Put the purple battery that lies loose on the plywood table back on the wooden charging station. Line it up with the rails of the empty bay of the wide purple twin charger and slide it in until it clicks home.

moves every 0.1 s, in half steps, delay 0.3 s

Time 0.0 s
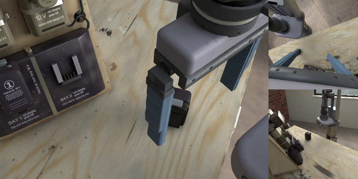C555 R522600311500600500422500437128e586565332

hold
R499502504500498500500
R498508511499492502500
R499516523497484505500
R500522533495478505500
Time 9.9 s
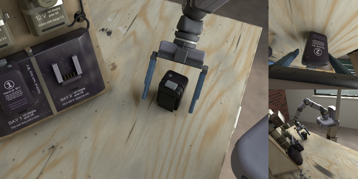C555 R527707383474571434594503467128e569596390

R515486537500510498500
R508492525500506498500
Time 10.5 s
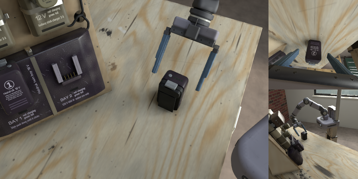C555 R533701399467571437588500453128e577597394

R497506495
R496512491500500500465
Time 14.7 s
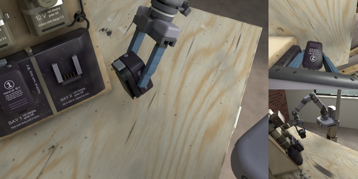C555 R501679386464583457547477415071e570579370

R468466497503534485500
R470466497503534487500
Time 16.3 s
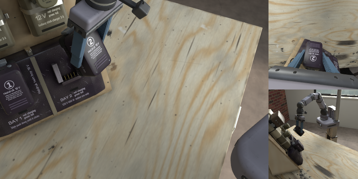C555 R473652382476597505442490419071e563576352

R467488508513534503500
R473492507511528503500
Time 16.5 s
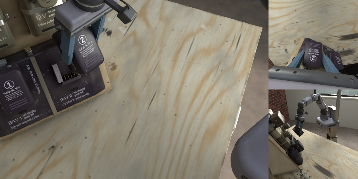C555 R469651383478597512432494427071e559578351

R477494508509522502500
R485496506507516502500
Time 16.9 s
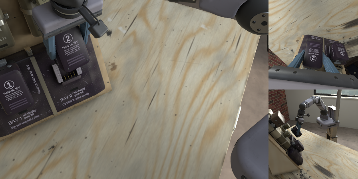C555 R462649384482595526417499445071e550585349

hold
hold
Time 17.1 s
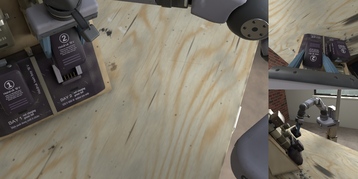C555 R460650385483594529414500449071e548587349

R499498502
R498500507502500500500
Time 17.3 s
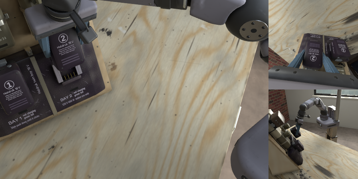C555 R460650385483594529413499450071e547588348

R495502512
R490504517
R490508517
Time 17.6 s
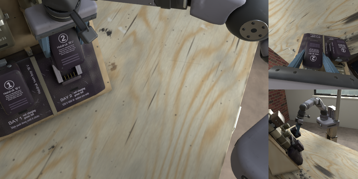C555 R460650385483594529413499450071e547588349

R492510516502500501500
R496508509
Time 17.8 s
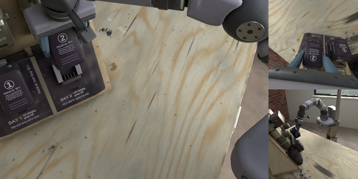C555 R459651387483594530413500450071e546589349

R500508502
R503510495
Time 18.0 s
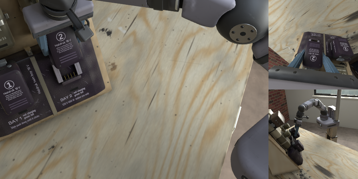C555 R458652389483594530413500450071e544591350

R504510493
R504510493
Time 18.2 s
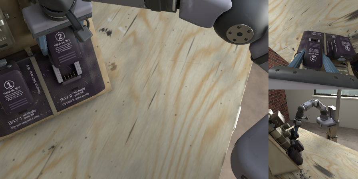C555 R457654390483594530413500450071e544592351

R505508495
R503504495
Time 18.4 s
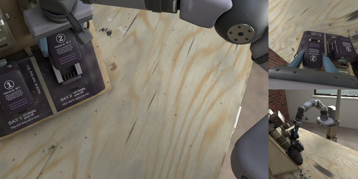C555 R457655390483594530413500450071e544591350

R501500498
hold
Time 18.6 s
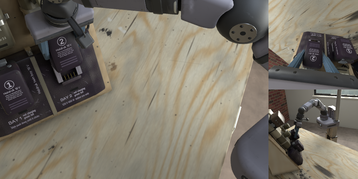C555 R458656389483594530413500450071e545591350

hold
hold
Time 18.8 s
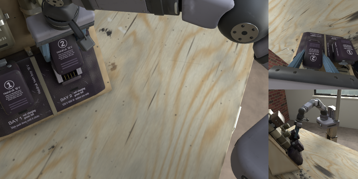C555 R458658389483594530413500450071e545590350

hold
hold
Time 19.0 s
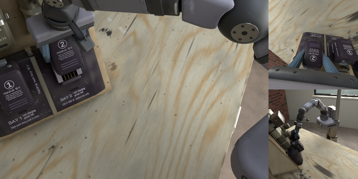C555 R458658389483594530413500450071e545590350

R502494500
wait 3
R503500497
R505506495
R506514490
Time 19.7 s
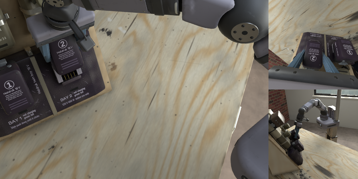C555 R458658389483594530413500450071e545590350

R507520488
R507524488
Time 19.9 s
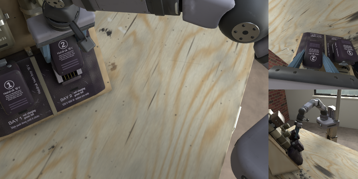C555 R458659388483594530413500450071e545590350

R507526488500500500500
R509524487498500499500
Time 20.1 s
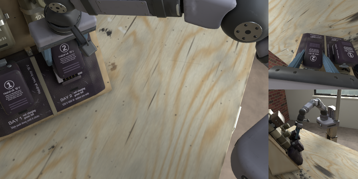C555 R459660388483594530413500450071e546589349

R507522488495500497500
R507518488493500498500
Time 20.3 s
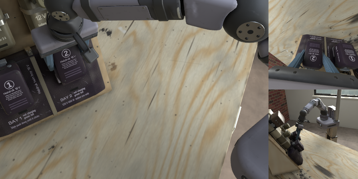C555 R460664386483594530413500450071e546589349

R507520488493500496500
R509524486
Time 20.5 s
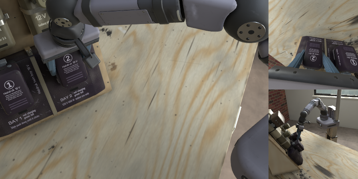C555 R460667385483594530413500450071e546588348

R511526485493500496500
R509520487
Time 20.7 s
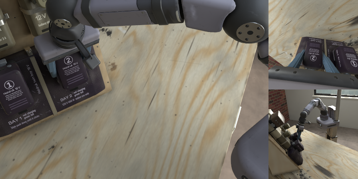C555 R460668384484594529413500450072e546589349

R506514492497500497500
R503504497502500500500
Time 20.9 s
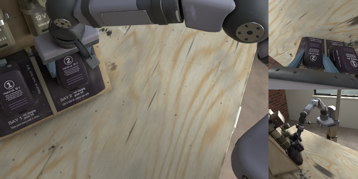C555 R460668384483594529413500450072e546589349

R500494500505500503500
R499488504505500503500
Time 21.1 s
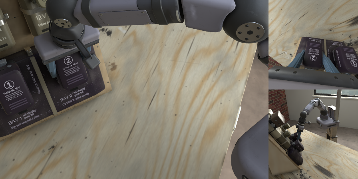C555 R460668384484594528413500450072e546589349

R499484504505500503500
hold
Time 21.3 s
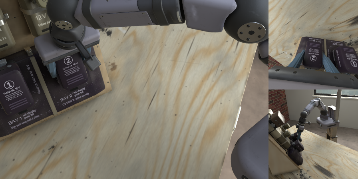C555 R460668384483594530413500450072e546589348

hold
hold
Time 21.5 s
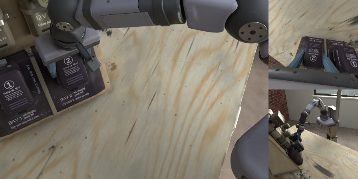C555 R460668384483594530413500450071e547588348

R500490502502500501500
R502498501500500500540
R502498500500500498540
R504496499500500500540
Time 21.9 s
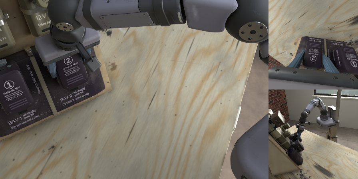C555 R460668384482594530413500450071e547588348

R501502498500500500524
R501498498
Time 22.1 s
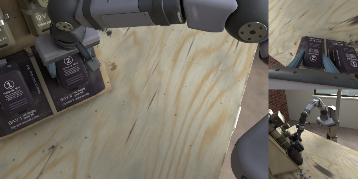C555 R460668385483594530413500450089e547588348

R503492497
R505482495
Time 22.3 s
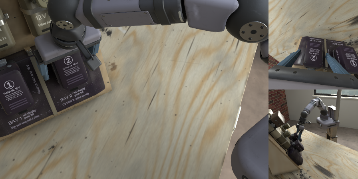C555 R461667384483594530413500450113e547588348

R507468488
R510454481
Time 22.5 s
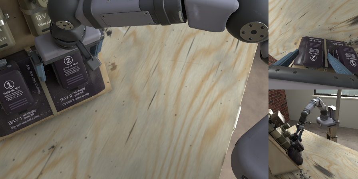C555 R461667384483594530413500450128e547588348

R514442474
R519436469
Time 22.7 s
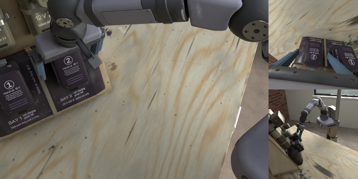C555 R461664383483594530413500450128e548587348

R521436466
R521442466
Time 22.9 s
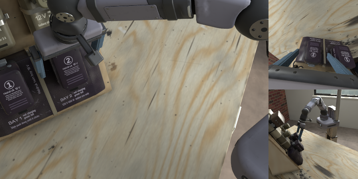C555 R462660382483594530413500450128e549585347

R514456474
R508472484
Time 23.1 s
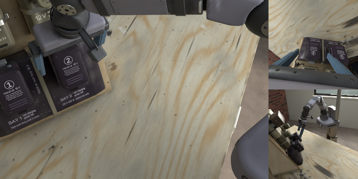C555 R465651377483594530413500450128e552582345

R504488493
hold
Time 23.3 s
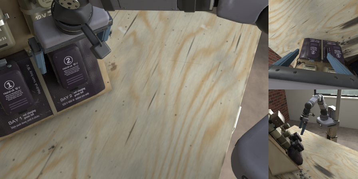C555 R467645374482594530413500450128e554580343

hold
hold
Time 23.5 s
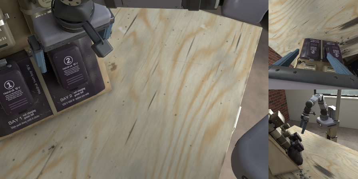C555 R467643372483594530413500450128e556579342

hold
hold
R498502500
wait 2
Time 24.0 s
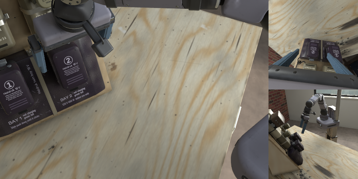C555 R468643372483594530413500450128e556579342

hold
hold
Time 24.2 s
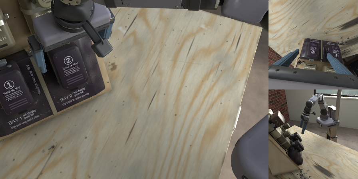C555 R468643372483594530413500450128e556579342

hold
hold
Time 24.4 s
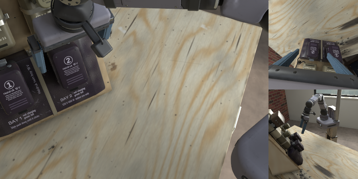C555 R467643372483594530413500450128e555579342

hold
hold
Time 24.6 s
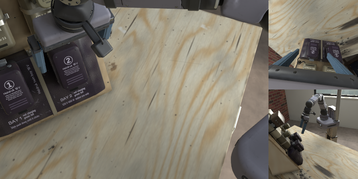C555 R467643372483594530413500450128e555579342

hold
hold
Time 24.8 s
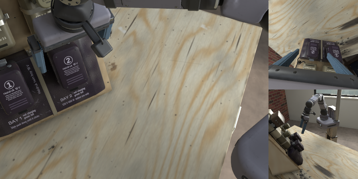C555 R467643372483594530413500450128e555579342

hold
hold
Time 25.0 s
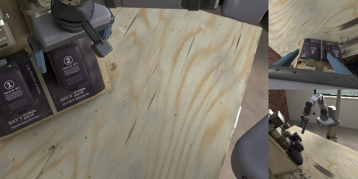C555 R467643372483594530413500450128e555579342

done
